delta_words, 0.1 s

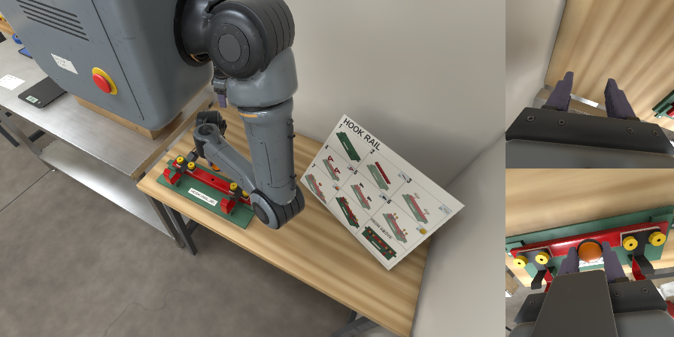R -131 806 602, 0 100 0, 87 0 -50, 40. L -120 793 929, 0 100 0, -26 0 -97, 52. Base. Camera 917, -1 81 59, 100 1 0

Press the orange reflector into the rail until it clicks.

R left 23 down 3 near 11 tipaway 0 close 10 L right 0
